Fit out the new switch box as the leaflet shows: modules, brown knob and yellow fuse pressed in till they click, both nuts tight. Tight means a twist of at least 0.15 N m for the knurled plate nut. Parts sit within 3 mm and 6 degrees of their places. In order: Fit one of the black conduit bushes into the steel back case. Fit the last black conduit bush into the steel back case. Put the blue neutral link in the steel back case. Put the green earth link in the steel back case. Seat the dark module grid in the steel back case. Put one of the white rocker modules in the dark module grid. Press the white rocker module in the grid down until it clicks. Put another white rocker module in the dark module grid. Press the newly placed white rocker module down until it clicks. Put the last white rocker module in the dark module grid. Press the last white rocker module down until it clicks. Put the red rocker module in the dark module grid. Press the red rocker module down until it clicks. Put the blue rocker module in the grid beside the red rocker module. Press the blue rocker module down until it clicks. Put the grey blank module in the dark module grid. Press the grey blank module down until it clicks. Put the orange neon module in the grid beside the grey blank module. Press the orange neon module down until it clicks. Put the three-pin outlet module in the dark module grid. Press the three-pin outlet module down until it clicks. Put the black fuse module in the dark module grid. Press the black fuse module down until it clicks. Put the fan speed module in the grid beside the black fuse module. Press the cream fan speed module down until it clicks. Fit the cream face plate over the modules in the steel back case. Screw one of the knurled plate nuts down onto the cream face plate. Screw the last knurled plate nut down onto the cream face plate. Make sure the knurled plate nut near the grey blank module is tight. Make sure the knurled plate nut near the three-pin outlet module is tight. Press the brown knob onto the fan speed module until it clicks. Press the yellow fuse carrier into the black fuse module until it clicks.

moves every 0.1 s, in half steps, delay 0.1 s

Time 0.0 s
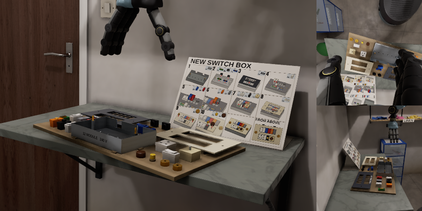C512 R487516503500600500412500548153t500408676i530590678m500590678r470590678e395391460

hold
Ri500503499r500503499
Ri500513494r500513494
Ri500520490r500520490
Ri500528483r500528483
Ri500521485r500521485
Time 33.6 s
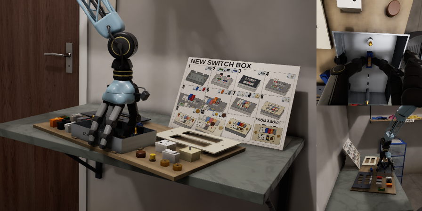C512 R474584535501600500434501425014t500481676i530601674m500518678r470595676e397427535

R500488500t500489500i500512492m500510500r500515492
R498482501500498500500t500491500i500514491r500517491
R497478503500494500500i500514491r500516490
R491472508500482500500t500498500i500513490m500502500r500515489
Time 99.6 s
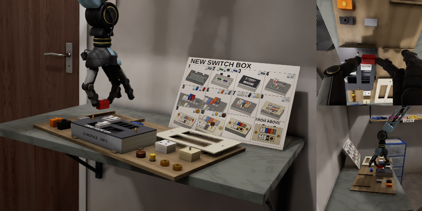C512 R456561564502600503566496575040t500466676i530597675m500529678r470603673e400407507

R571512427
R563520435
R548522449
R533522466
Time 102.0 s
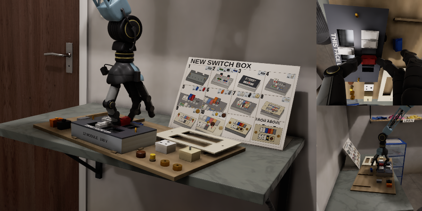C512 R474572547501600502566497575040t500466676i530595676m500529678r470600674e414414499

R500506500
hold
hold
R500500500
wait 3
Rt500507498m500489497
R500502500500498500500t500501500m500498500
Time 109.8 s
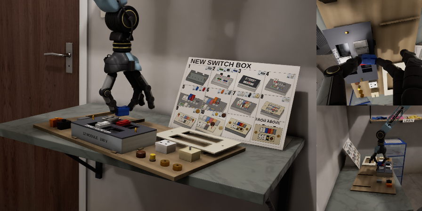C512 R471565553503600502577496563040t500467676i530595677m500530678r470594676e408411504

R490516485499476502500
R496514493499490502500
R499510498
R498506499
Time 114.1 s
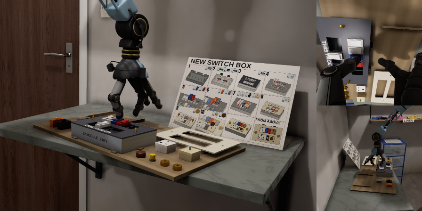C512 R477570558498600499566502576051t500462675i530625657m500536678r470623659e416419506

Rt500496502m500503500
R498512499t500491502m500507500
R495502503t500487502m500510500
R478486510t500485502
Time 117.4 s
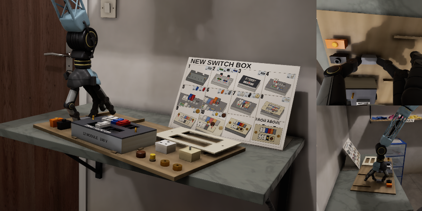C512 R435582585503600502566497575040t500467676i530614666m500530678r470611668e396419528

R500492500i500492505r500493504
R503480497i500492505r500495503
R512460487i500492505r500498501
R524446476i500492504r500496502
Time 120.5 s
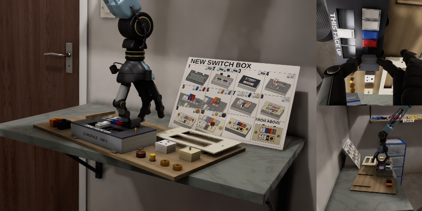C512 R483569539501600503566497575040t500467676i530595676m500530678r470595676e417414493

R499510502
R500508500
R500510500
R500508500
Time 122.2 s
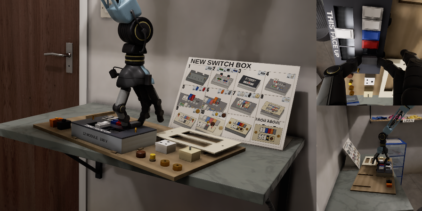C512 R483573539501600502565497576042t500467676i530595676m500532678r470595676e419416494

R500500500500502500500t500498500
R500496500t500495500m500503500
R500490500t500494500m500504500
R500480500t500496500i500504498r500504498
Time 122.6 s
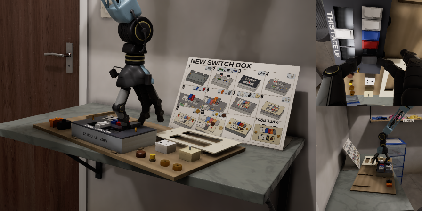C512 R482572539501600502566498576047t500464676i530595676m500534678r470595676e419416494

R501474502i500515492m500502500r500516491
R515480519499500502500i500517491r500517491
R528492533i500516490r500516490
R534502539498500501500i500514490r500514490
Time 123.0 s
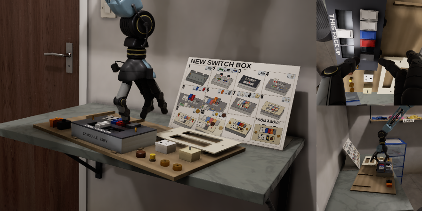C512 R484568541500600502566498575052t500461676i530609668m500536678r470610668e418415494

R530504534498500501500i500512491r500511492
R519512520498500501500i500509493r500509493
R508522509i500505496
R500524500
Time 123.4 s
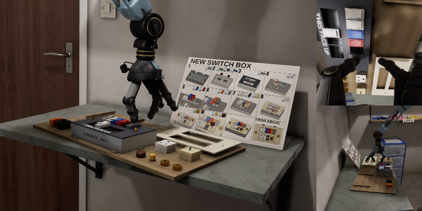C512 R490570547499600500566500576052t500461676i530623658m500536678r470623659e421420498

R498518499
Rt500500501r500501499
hold
hold
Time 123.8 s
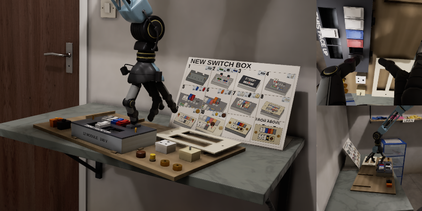C512 R490571547499600499565502576052t500462675i530625657m500536678r470624657e422422500

R498508499t500495501m500504500
R496498501t500490501m500508500
R479486506t500486501m500509500
R459472513t500486501
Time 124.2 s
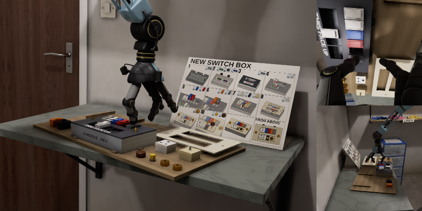C512 R489571547499600499565501576061t500457676i530625657m500541678r470625657e422422500

R434466527503500497500t500495500
R411474534t500501500
R398484541
R394490542
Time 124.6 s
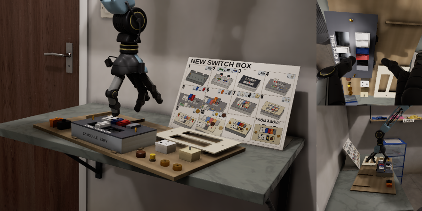C512 R474565553500600501566499575073t500450676i530625657m500546678r470625657e413414501

R392496541500500500500
R390498543
R390500543500500500500
R391502543
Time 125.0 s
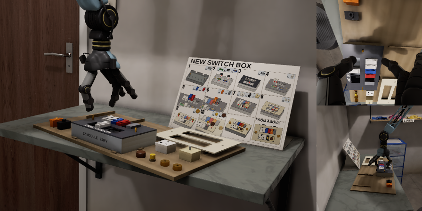C512 R451564562501600501566498575072t500451676i530625657m500546678r470625657e401407506

R394508542502500501500
R396516542
R401528540501500498500
R406540537
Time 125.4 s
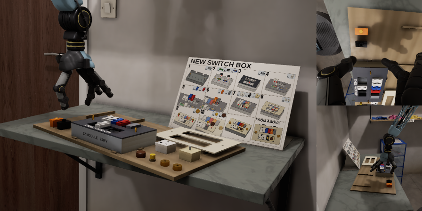C512 R429567571502600502566497575072t500451676i530625657m500546678r470625657e390404512

R420542531
R439536522
R464526515
R481518507
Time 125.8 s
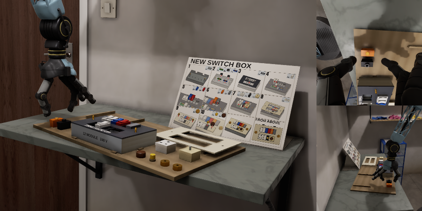C512 R413575576503600502566497575072t500451676i530625657m500546678r470625657e382406522

R493510502502500501500
R498506499
hold
hold
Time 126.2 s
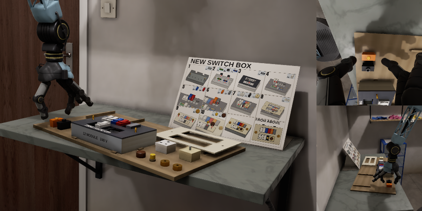C512 R412577577502600503566496575072t500451676i530625657m500546678r470625657e382408524

hold
R500506500t500502500m500498500
R500512500t500505500m500495500
R500520500t500508500m500492500
R500522500t500511500m500489500
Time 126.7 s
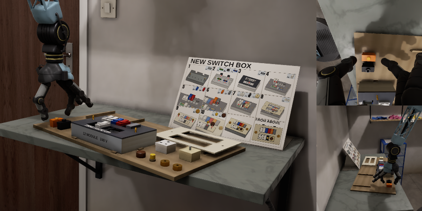C512 R412578577502600503566497575069t500452676i530625657m500544678r470625657e383408525

R500520500t500512500m500489500
R502514501t500512499m500488500
R501508498t500503499m500497499
Rt500506498i500496503m500492498r500496503
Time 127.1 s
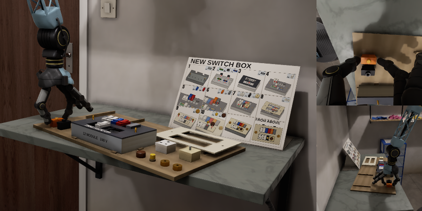C512 R412582577502600503566497575044t500465676i530625657m500531678r470625657e384411527

Rt500509498i500493506m500486496r500493506
Rt500512497i500493506m500483495r500493506
Ri500492506r500492506
Ri500492506m500483495r500492506
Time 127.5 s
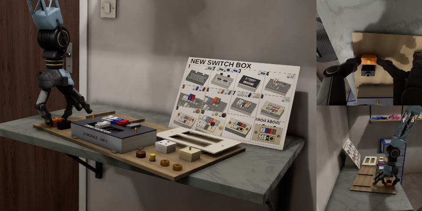C512 R412583577502600503566497575040t500467675i530619662m500530677r470619662e384411527

Ri500492506r500492506
R500492500i500492505r500492505
R502480499i500492505r500492505
R512462493i500493504r500492505
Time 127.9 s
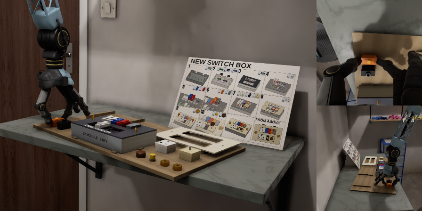C512 R412582577502600503566497575040t500467675i530609669m500530677r470610669e384411527

R525446486i500492504r500492505e505470456
R547436476
R564432467i500495503r500497501
R578440460i500495502
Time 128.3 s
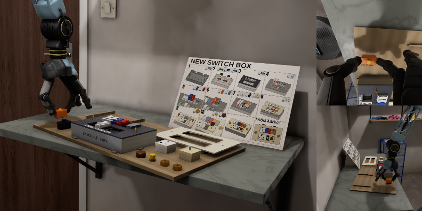C512 R417572574503600503566496575040t500467675i530600674m500530677r470600675e384405519

R586450456
R593470452r500497501
R598486450
R603496447r500496502
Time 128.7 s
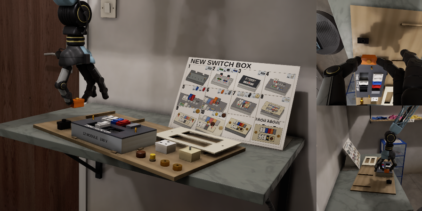C512 R437561564502600503566496575040t500467675i530595676m500530677r470598675e392401505

R603500447
R601504446
R601508448
R596516449
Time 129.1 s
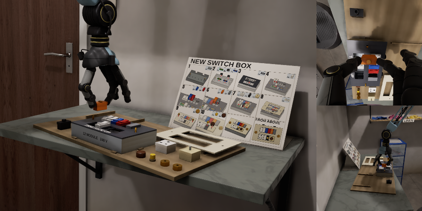C512 R456561554502600503566497575040t500467675i530595676m500530677r470595676e400404500

R589520453
R569522464
R549518475
R525514486
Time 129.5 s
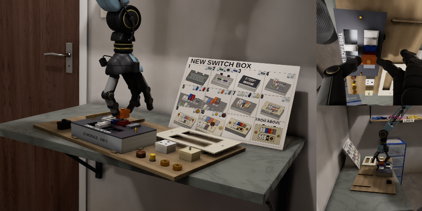C512 R475565545501600503566497575040t500467675i530595676m500530677r470594677e411410496

R510514495
R502510499
R500506500
hold
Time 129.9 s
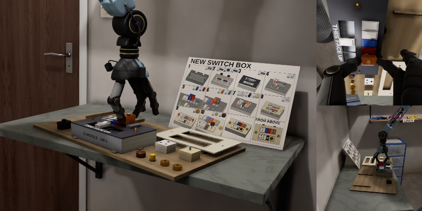C512 R478568543502600503566497575040t500467675i530595676m500530677r470594677e414413496

hold
hold
R500502500
R500504500
R500508500
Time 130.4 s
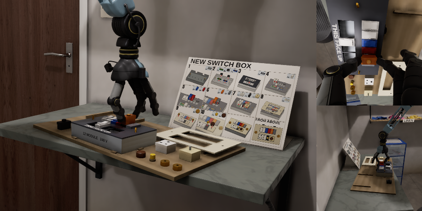C512 R478569543502600503566496575040t500467675i530595676m500530677r470594677e414413496

R499508498499500502500
R498510499
R500510500
R500510500
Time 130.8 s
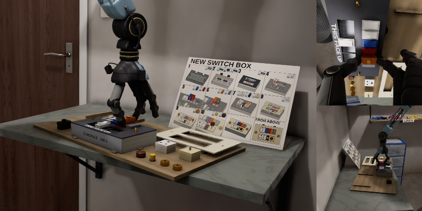C512 R478571543501600502566497575040t500467675i530595676m500530677r470594677e416414497

R500510500
R500510500
R500508500
R500506500
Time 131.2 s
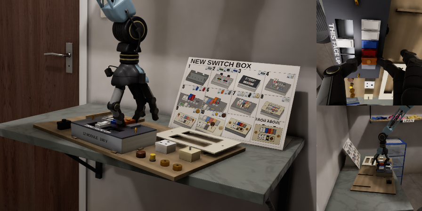C512 R478573543501600502566497575040t500467675i530595676m500530677r470594677e416415497

R500504500
hold
hold
R500500500500500500500
hold
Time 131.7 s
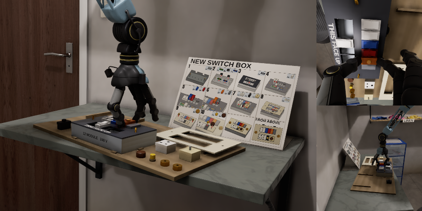C512 R478573543501600502566498575040t500467675i530595676m500530677r470594677e417416498

hold
hold
R500502500t500506499m500489498
R500504500502498499500t500501500m500498500
Rt500499500m500501500
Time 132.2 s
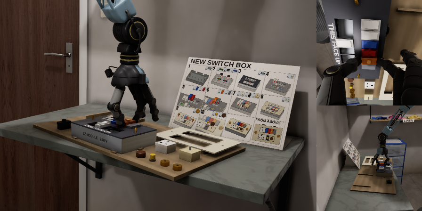C512 R478573543501600502566498575040t500467675i530595676m500530677r470594677e417416498

hold
R500504500500502500500t500498500m500500499
R500502500
R500496500t500495500m500502499
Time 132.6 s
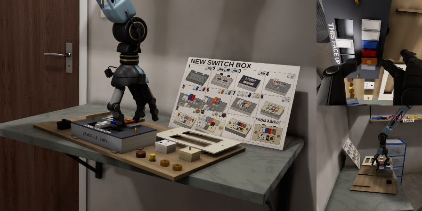C512 R478573543501600502566497575043t500466675i530595676m500532678r470594677e417415497

R500488500m500503500
R500478500m500502500
R501474502t500499501i500513493m500502501r500514493
R514482517i500517491r500517491
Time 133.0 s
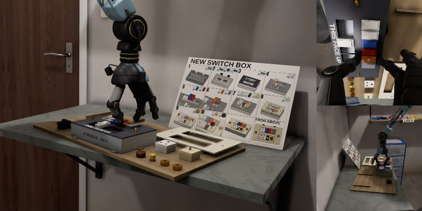C512 R478570543501600503566497575049t500462675i530595676m500534677r470595676e415413496

R528492531498500501500t500500501i500517490m500502501r500517490
R535502537495500503500i500515490r500514490
R532506534i500513490r500512491
R517510522498500501500i500510492r500510492
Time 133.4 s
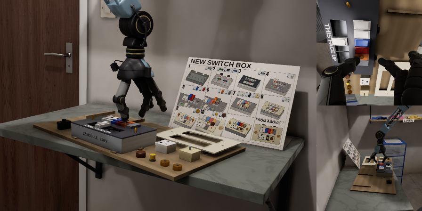C512 R483568548500600501566499575051t500462676i530614665m500536678r470614666e417417499

R506516508i500506495r500506494
R499518502t500499500r500503497
R498522499r500502498
R500522500r500503497
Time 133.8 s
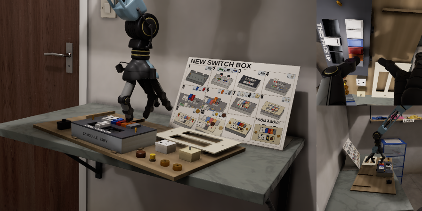C512 R485570551499600499566501575051t500462676i530624657m500536678r470621660e419420502

hold
Rr500505496
Rr500503497
Rt500497502m500502500r500504496
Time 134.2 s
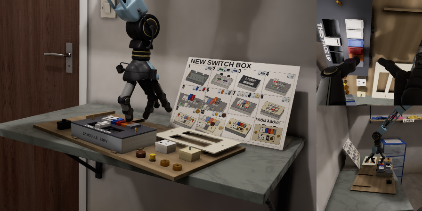C512 R485570551498600498566503575052t500462675i530624657m500536678r470621660e419421503

R498510499t500493502m500506500
R501500498506506495500t500488502m500509500r500501499
R502484492506518495500t500486501
R506466485503532497500t500486501
